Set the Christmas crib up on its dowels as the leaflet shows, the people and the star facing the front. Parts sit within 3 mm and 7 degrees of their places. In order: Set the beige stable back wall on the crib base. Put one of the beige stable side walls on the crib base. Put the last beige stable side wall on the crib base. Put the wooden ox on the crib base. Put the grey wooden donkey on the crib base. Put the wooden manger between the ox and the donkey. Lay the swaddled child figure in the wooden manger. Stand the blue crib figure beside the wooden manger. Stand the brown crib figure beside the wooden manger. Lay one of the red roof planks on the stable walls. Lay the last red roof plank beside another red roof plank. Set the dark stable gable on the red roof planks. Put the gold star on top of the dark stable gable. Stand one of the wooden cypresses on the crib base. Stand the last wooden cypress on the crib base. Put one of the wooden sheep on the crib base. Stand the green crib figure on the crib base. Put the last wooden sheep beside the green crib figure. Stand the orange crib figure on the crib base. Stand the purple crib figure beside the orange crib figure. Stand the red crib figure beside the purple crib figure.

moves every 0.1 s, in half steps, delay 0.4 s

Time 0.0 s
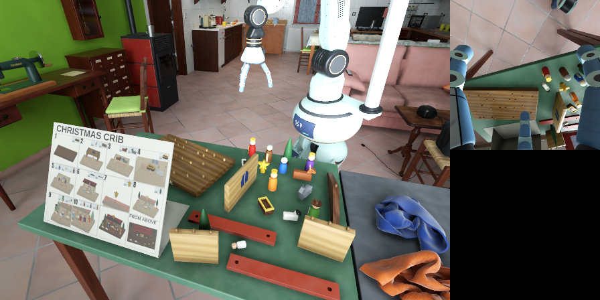C533 R527574498499600500545500411142t500418647i571541647m429541647e598465517

hold
R498492499
R498476499e500478500
R497460497499500502500e497458500
R494456498e496446499
R497468500e491452498
R503480503501500498500e491468498
R507498503
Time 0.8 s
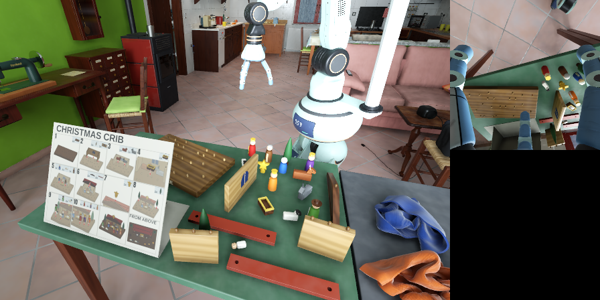C533 R527570498499600499545500411142t500418647i571541647m429541647e598463517

hold
hold
hold
hold
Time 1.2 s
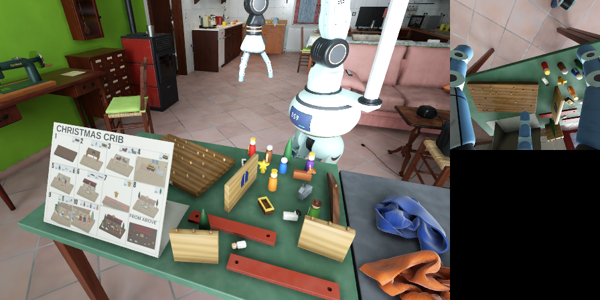C533 R526564498499600499545500411142t500418647i571541647m429541647e597453517

B502499502
B508496508
B518492518
B528487528
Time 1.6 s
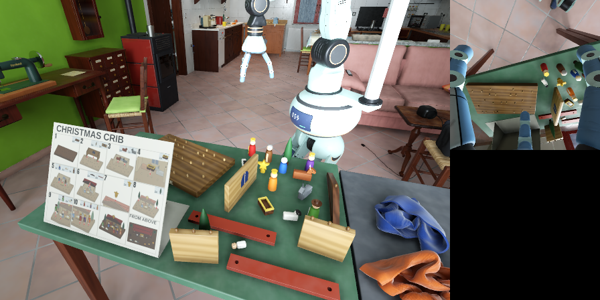C533 R527564498499600500545500411142t500418647i571541647m429541647e597454517

R491502498 B537483537
B545480544
B552477551
B557475557
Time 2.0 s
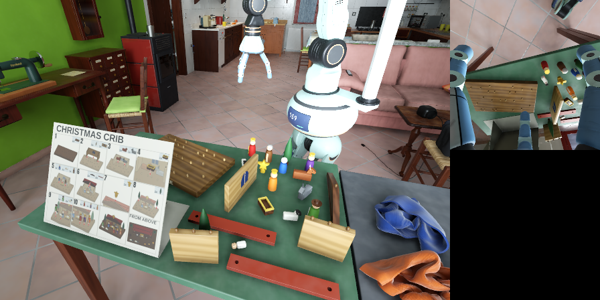C533 R523564495499600500548500412142t500418647i571541647m429541647e593454516

B560474560
B562473561
B561474560
B559475559
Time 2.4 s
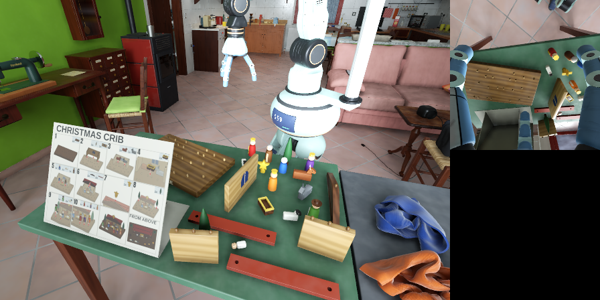C533 R505564481499600499560500420142t500418647i571541647m429541647e574453513

B557476557
B550478550
B544480543
B535484535
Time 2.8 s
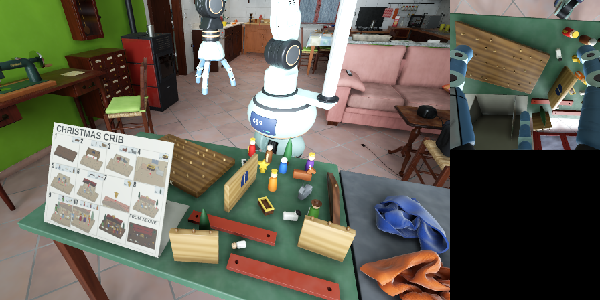C533 R485564460499600499573500432142t500418647i571541647m429541647e547453504

B527488528
B517492518
B507496508
hold
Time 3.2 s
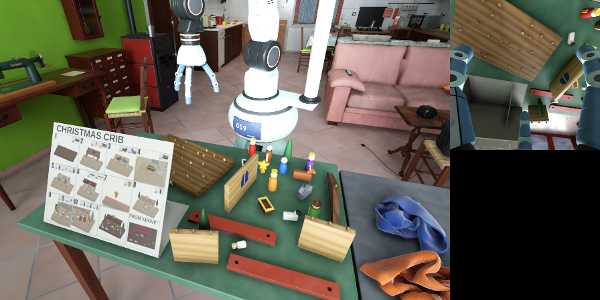C533 R472564440500600500582500443142t500418647i571541647m429541647e526453492

hold
hold
hold
hold
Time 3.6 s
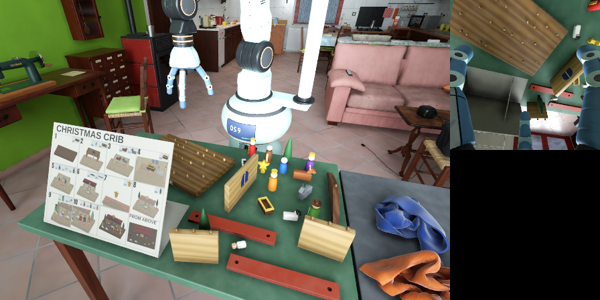C533 R469564434500600500585500447142t500418647i571541647m429541647e519453487

hold
hold
R486498476499516502500
R472496449499536504500
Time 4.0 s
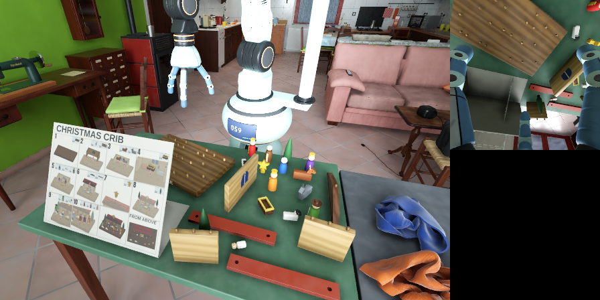C533 R469564434500600499585500447142t500418647i571541647m429541647e520453487

R463492432501562506500
R459484426498584509500
R459480429494596511500
R464480436491600511500
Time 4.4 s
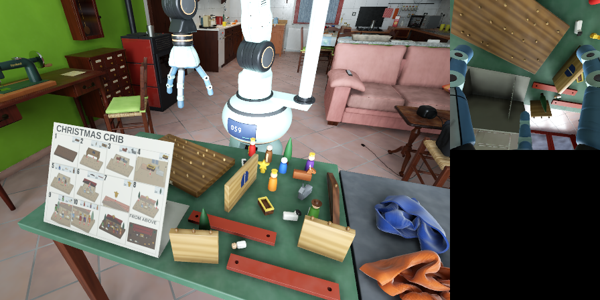C533 R466564429498600499577501437142t500418647i571541647m429541647e517454484

R468480441491600511500
R468480441488600511500
R471482443486598512500
R471484446484600510500
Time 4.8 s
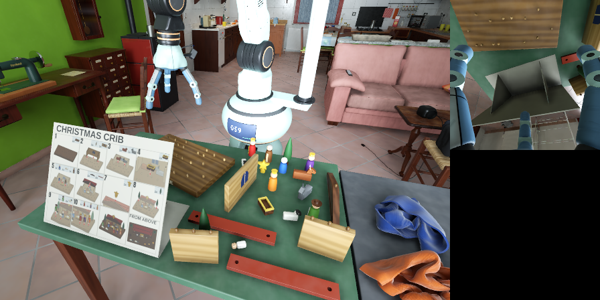C533 R459560416492600500530502405142t500418647i571541647m429541647e512457477

R471486446483600512500
R471488446481600511500
R471490446478600511500
R471492446477598512500
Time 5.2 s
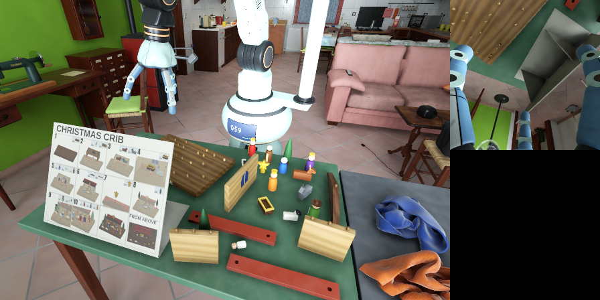C533 R452556404485599500458493410142t500418647i571541647m429541647e508460470

R473496445474598513500
R473500445473596512500
R471506443473596512500
R468512441470596512500
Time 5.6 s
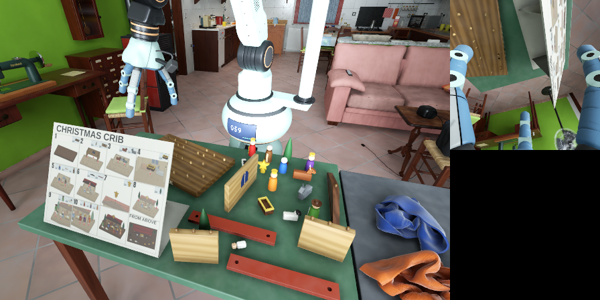C533 R445553392477597500409479464142t500418647i571541647m429541647e505464462

R469518439467594512500
R470522435467592512500
R467528430464590512500
R464530427466584511500
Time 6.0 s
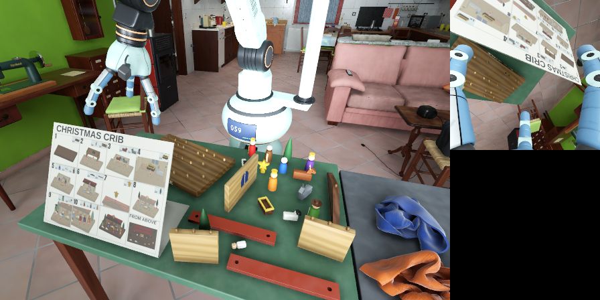C533 R439554380470595501411472537142t500418647i571541647m429541647e501470453

R466524434473564509500
R471514446482540506500
R484504472492518504500
R495502491
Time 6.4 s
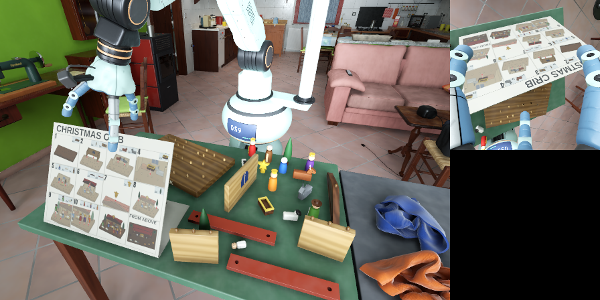C533 R432559365463593501458482589142t500418647i571541647m429541647e496481441

R500500500499500502500
hold
hold
R506484502t500505500i495497500m505497500
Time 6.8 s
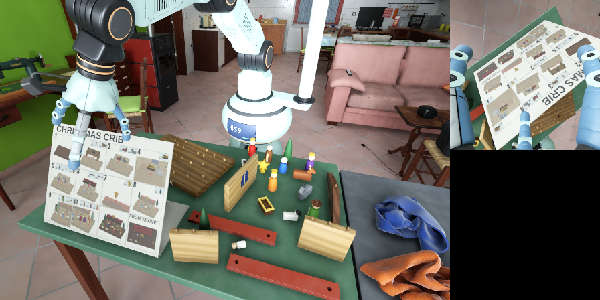C533 R427561356460592501483492598142t500418647i571541647m429541647e492494432

R517470508501496498500t500512500i490494500m510494500
R538474523504494495500t500511500i490494500m510494500
R561488539503490493500t500509499i491495499m509495499
R584502552505484491500t500506500i491495500m509495500
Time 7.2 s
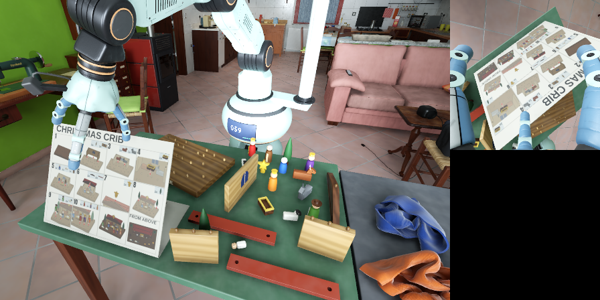C533 R427561356460592501483492598142t500418647i571541647m429541647e493494432

R599512559507480488500t500505500i490495500m510495500
R607524565508476483500t500506500i490494500m510494500
R610532568508470481500t500507500i490494500m510494500
R607538568509468479500t500508500i490494500m510494500
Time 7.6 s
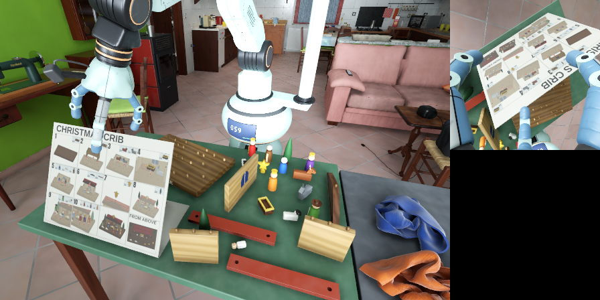C533 R437557362463593500477491597118t500432647i558533647m442533647e497485437

R606544569508468478500t500508500i490494500m510494500
R601556568505466478500t500508500i490494500m510494500
R596566566505464478500t500509500i490494500m510494500
R593578559505464478500t500509500i489494500m511494500
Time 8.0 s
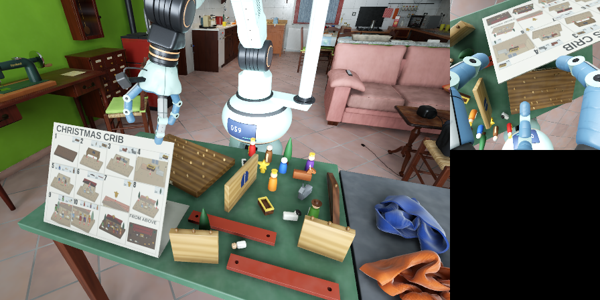C533 R460563376473596499457489590095t500440647i546527647m454526647e507470449

R592586548503466480500t500511500i489494500m511494500
R598584535499470482500t500512500i495497500m505497500
R600578526498474483500t500512500i496498500m504498500
R590574518500478487500t500512500
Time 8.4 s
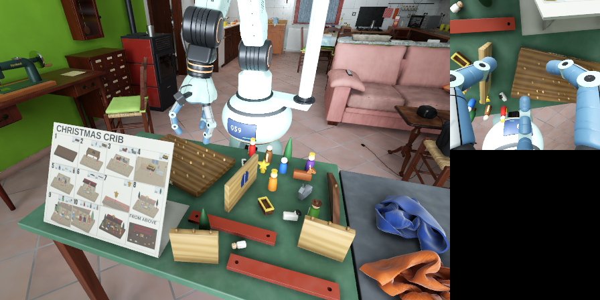C533 R482576391488599498434494575070t500450647i534520647m466520647e512464458

R572572512500482490500t500507498i488493496m512493496
R546566506499488492500t500504500i499499500m501499500
R520554503499494494500
R506530502
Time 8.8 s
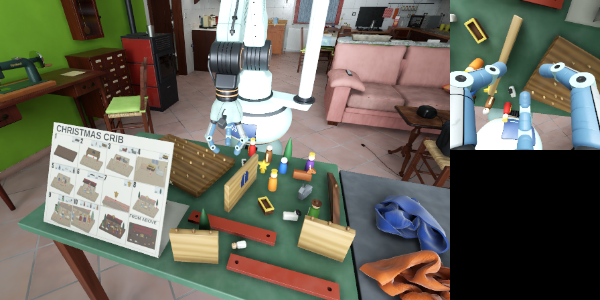C533 R504594398501600497419503559048t500465647i526515647m474515647e515465456

hold
R500500500498500499500m499501500
hold
hold
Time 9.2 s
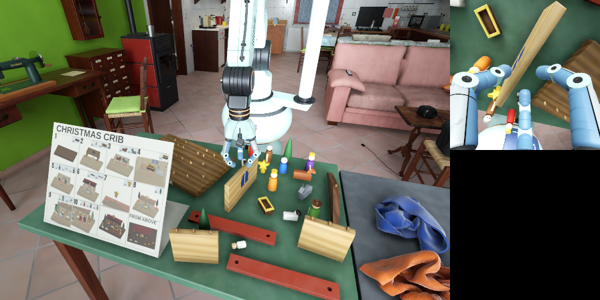C533 R512607399505600497415506553040t500471647i523513646m477513646e516470447

R503516500
R506532499
R506542499
R503542500t500505500i495497500m504497500
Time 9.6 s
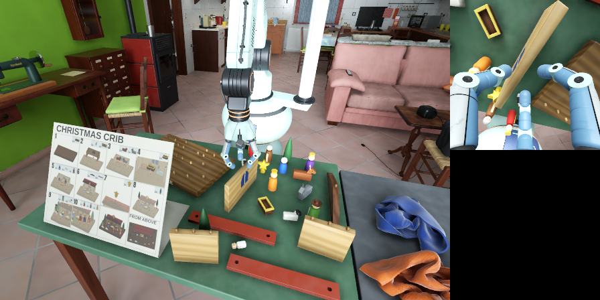C533 R512607399506600496415507553042t500471647i525514647m475514647e516471446

R500536500
R500526500t500506500i495497500m504497500
R500514500t500506500i495497500m505497500
R500504500t500505500i495497500m505498500
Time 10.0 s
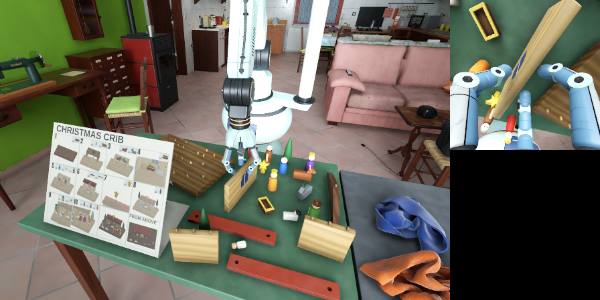C533 R513614399506600497415507553042t500471647i525514647m475514647e515474442

Rt500506500i495497500m505498500
Rt500501500i495497500m505497500
Ri494497500m505497500
Ri494496499m500499499
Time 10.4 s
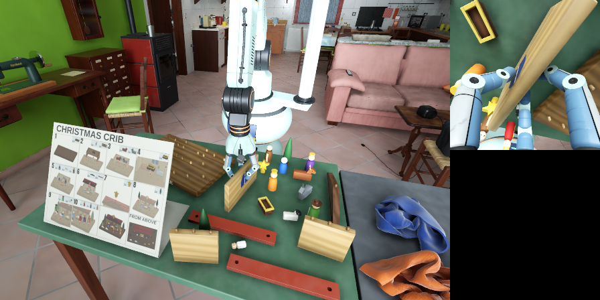C533 R513619399506600496415507553027t500479647i518510647m481511647e514478438

Ri494496499
Ri494495499
Rt500504498i497497498m502498499
Rt500509496i493494495m508495497
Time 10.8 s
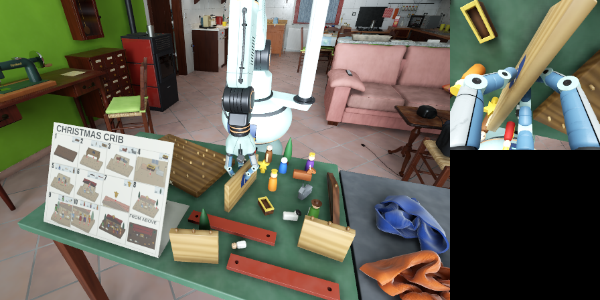C533 R513619399506600496415507553020t500479647i513509648m486509647e514478438

Rt500513494i489492492m513493494
Rt500514494i489490492m512493494
Ri492490494m507493496
Ri494490495m503493497
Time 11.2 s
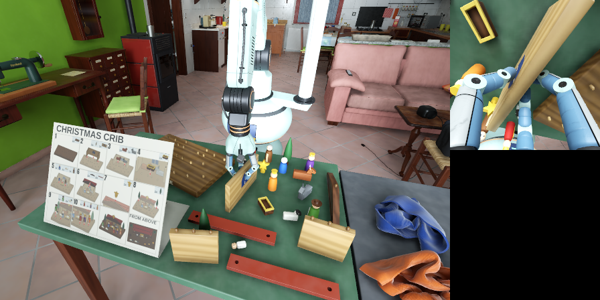C533 R513619399506600496415507553017t500479647i509507647m485508646e514478438

Rt500512495i495489495
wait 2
Rt500513494i496489495m503493497
hold
Ri497488495m502492497
hold
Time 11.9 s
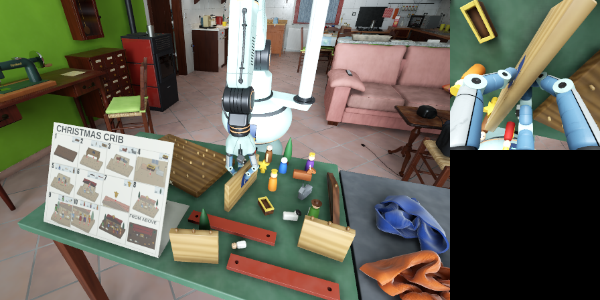C533 R513619399506600496415507553010t500479647i505506645m492506644e514478438

R500496500
R500480500500498500500t500514494m501493498
R497460503500494500500i498488496
R487442516500486500500
R474430536502474501500
R455430559500458503500m500492498
R440436578500444503500
R430444590502432501500
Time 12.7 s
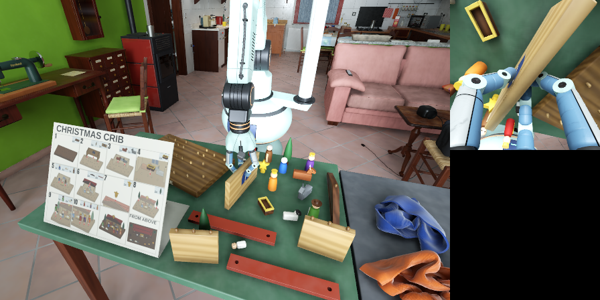C533 R513615399506600496414507551010t500479647i506506645m491506644e515475441

R429454595502428501500
R426468599503424500500
R424480601504420501500
R422494604504420501500
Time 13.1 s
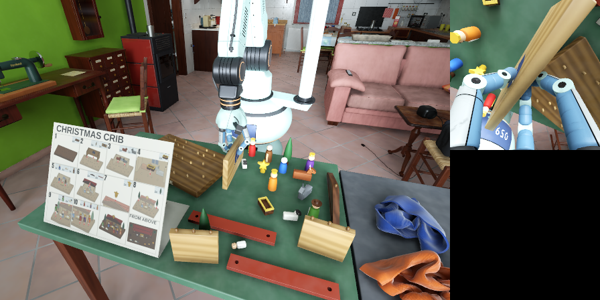C533 R504600411505600498403506524010t500479647i506506645m491506644e514464457

R425506604503424500500
R426520599503432500500
R431530593503440500500
R445540571503456500500t500515493i498489496m499492498
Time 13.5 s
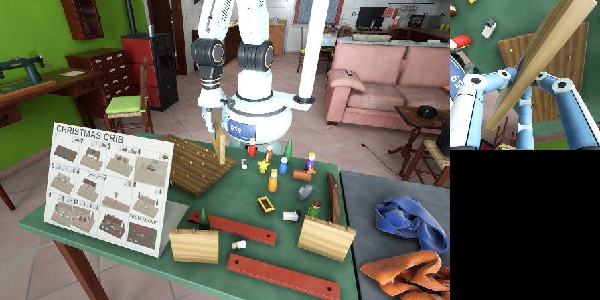C533 R488593432505600501405505468010t500479647i506506645m491506644e511458472

R462546551503470500500
R479548529503482500500
R491542511502490501500
R499526502
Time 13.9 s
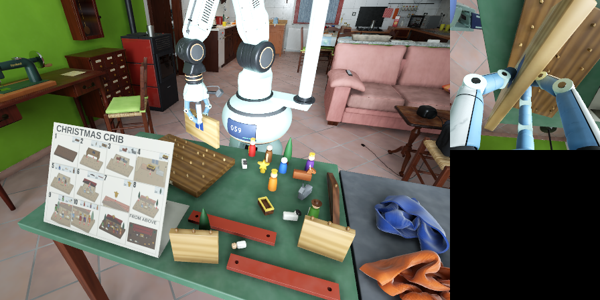C533 R472597453504600504433506426010t500479647i506506645m491506644e504459476

hold
R500500500
hold
hold
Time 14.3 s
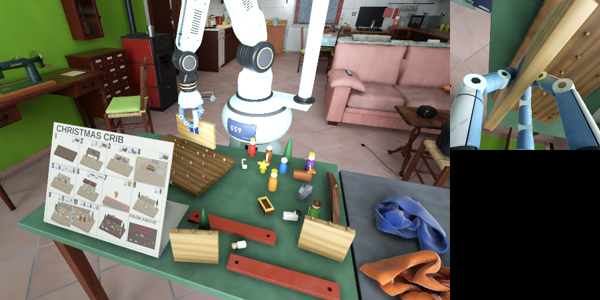C533 R467606461504600506445507417011t500479647i505506645m491506644e494464473

R497500500502500501500
R496502502503498503500
R497504503
R499506502
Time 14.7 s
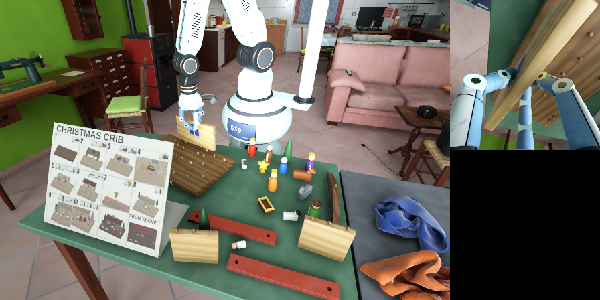C533 R467608461503600506446507416011t500479647i505506645m491506644e493464472

R500506500
R500506500
R500508500
R500508500
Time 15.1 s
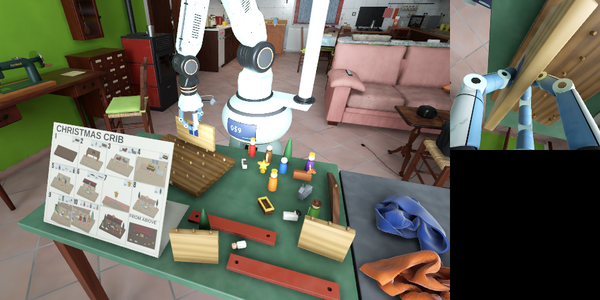C533 R466608461502600508446507416011t500479647i505506645m491506644e492465472

R500508500
R500506500
R500504500
hold
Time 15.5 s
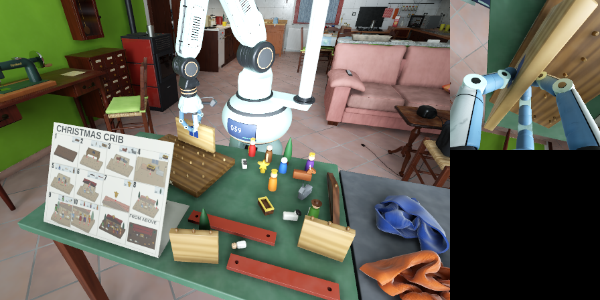C533 R466610461502600508446507416011t500479647i505506645m491506644e491466471

hold
hold
Rt500508497i499496499m500496500
Rt500501500i499500500m501500500
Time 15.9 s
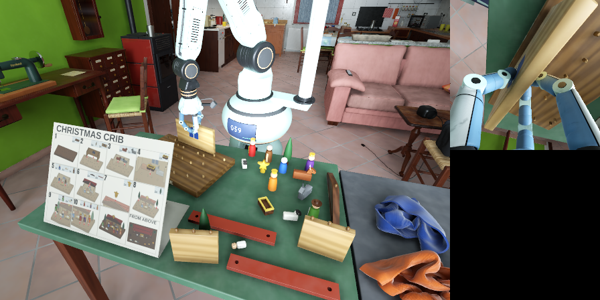C533 R466611461502600508446507416011t500479647i506506645m491506644e489467470

Rt500498500i502501500m498501500
Rt500496500i504501500m496502500
Rt500490499i516507500m488506501
Rt500491499i519508501m487506502
Rt500497499i514506501
Rt500502500m495503501
Rm497502501
Rt500502500
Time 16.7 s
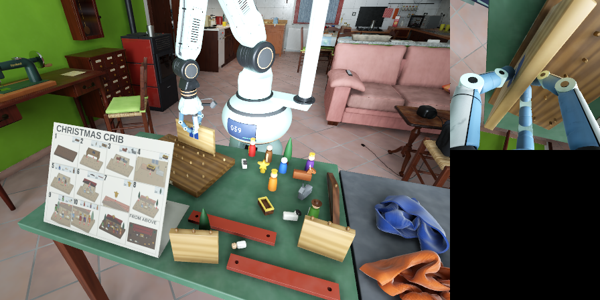C533 R466611461502600508446507416021t500473647i510508645m487508645e490467470

hold
hold
R500478500t500499500i501500500m499501500
R501452498
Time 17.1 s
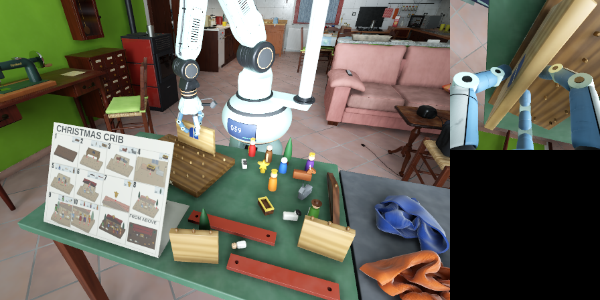C533 R466611461502600508446507416040t500471647i524514646m477514646e490467470

R509436492
R518432481
R535438456500498497500
R554448433
R570462413500496497500
